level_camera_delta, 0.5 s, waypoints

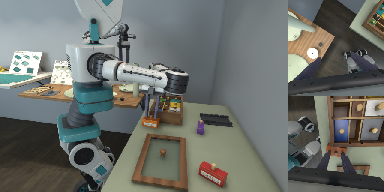R 47 418 895, -7 98 -16, 93 0 -37, 42. L -152 204 1389, 0 100 0, 46 0 -89, 128. Camera 480, 1 32 95, 100 -2 0

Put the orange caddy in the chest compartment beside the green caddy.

R500503500500500500460 L500500500
